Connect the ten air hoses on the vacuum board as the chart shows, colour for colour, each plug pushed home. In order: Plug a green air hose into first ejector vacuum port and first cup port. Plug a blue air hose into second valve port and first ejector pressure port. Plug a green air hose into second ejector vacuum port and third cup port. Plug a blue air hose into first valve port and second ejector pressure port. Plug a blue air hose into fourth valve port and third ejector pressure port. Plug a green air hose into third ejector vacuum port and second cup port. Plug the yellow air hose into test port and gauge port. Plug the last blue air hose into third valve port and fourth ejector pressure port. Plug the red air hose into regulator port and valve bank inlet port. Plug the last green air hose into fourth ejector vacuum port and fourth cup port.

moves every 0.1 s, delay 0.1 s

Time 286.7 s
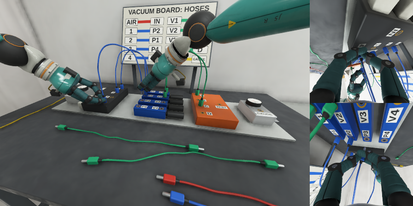C528 R491535347442570542467527410000t500492644i512498643m488513647e586479281 L450546342564571530488471595000t500507643i512505642m488486647e383471264 E500529

R501518500
R501515499
hold
hold
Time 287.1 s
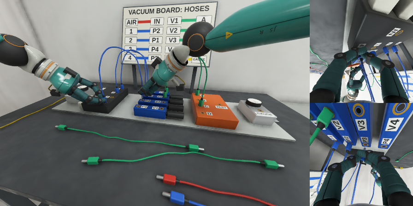C528 R492540347442570542467526410000t500492644i512498643m488513647e585482281 L450546342564571530488471595000t500507643i512505642m488486647e383471264 E500529

Lm500530484
R500502499
R500504499
R499506499
R500506500
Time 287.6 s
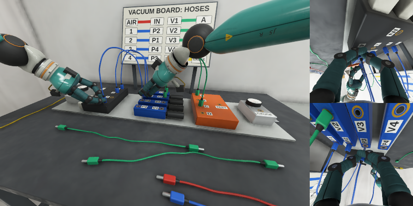C528 R492541347442570542467527410000t500492644i512498643m488513647e585482281 L450546342564571530488471595000t500507643i512505642m488486647e383471264 E500529

R500506500
R500507499
R500506499
Rt500512495i500496498m500482493
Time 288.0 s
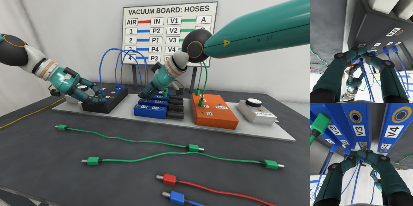C528 R491543347442570542467527410000t500492644i512498643m488513647e585484281 L450546342564571530488471595000t500507643i512505642m488486647e383471264 E500529

R500503500t500515492i500493496m500480491
Rt500518490i500491495m500477489
Rt500521488i500489494m500475488
Rt500524486i500487492m500473486
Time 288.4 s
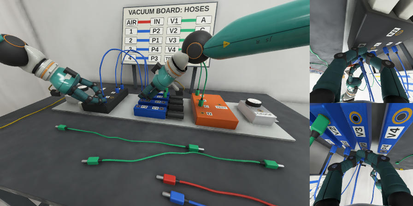C528 R491543347442570542467527410000t500492644i512497642m488513647e585484281 L450546342564570530488471595000t500507643i512505642m488486647e383472264 E500529

R500503499t500526484i500486491m500470484
R500507499
R500512500
R500515500
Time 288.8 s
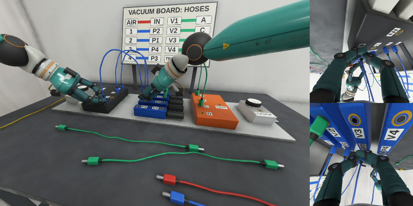C528 R491544348442570542467527410000t500493643i512495642m488513647e584485281 L450546342564571530488471595000t500507643i512505642m488486647e383472264 E500529

R501517499 L500499500
R501515499
Rt500527482m500472486
hold
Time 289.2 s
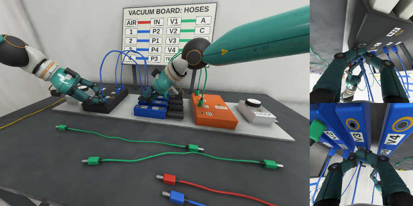C528 R491546348441569542466527410000t500493643i512495641m488513646e584486281 L450547342564571530488470595000t500507643i512505642m488486647e383472264 E500529

hold
R501506499
R501501499
R501499500
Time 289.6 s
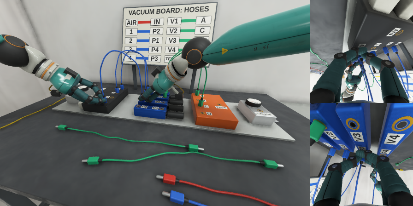C528 R491546348442569542467527410000t500493643i512495641m488513647e585486281 L451547342564570530488471595000t500507643i512505642m488486647e383472264 E500529

R500499500 Lt500478487i500510494m500526487
Lt500484492i500506497m500522490
Rt500524485i500488493m500473487 Lt500489495i500502499m500517493
Rt500519490i500492496m500477490 Lt500486494i500504498m500519492
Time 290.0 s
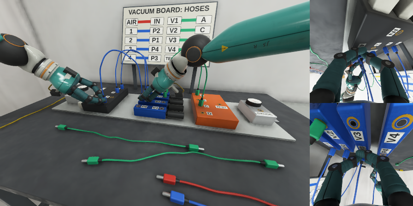C528 R491545347442570542467526409000t500494643i512495641m488514647e584485281 L450546342564571530488471595000t500508644i512504643m488486647e383471264 E500529

Rt500514493i500497498m500481492 Lt500482491i500507496m500522490
Rt500508496i500499499m500488495 Lt500485492i500507496m500518492
Rt500503498i500499499m500496498 L500501500t500495498i500502499m500506498
R501501500t500500499i500499499m500501500 Lt500501500i500499500m500499500
Rt500499500i500500499m500501500 Lt500503500i500498500m500498500
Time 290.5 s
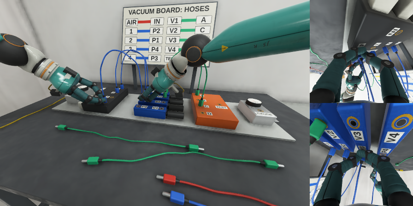C528 R491545347442570542467527409000t500492643i512497642m488515647e584485281 L450546342564570530488470595000t500507644i512503643m488486648e383471264 E500529

Rt500498500i500502500m500502500 Lt500504500i500497500m500498500
Rt500497499i500504500m500503499 L500502499t500505499i500495500m500497499
R501500499t500492501i500516503m500506499 L499500499t500508501i500483503m500493499
R506493494t500491502i500518504m500506499e508492499 L493493496t500508501i500483503m500496499
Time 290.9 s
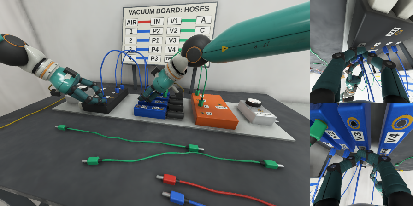C528 R492545347442570542467526410002t500489643i512500642m488518647e585485281 L450546342564570530488471595005t500513644i512499643m488482647e383471264 E500529

R511485489t500493502i500515504m500502500 L487485492i500486503m500500499
R515479486i500509502m500498500 L482479489i500492502m500502500
R518478484t500498501 L481478487499501500500
R522477480498498497500 L485479485498502503500m500501500
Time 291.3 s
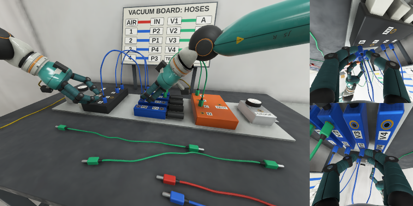C528 R497539343442570542466527410020t500481645i512517646m488521647e593480278 L444540338564571530488470595020t500519645i512483646m488480647e378466258 E500529

R526480475495495494500 L492482481497504506500t500501500
R526486473493492491500t500499500 L503489480496505508500i500499500
R525494472492490489500 L513498480495506510500
R523498473491490487500 L519502481495507512500
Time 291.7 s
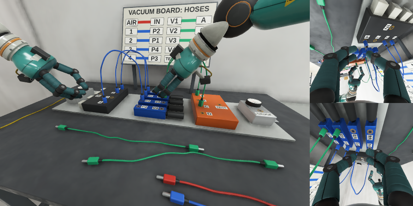C528 R508532332447578533476523406022t500480645i512518646m488519647e602471274 L443534330559577523496474596021t500520645i512482647m488481647e377457256 E500529

R523499474491490486500e505481497 L520503481495507512500
R523500474492489486500e504482498 L520503481495507512500
R522500474493489486500 L521504480495507512500
R522500474493490486500 L521503480496507513500e521482516
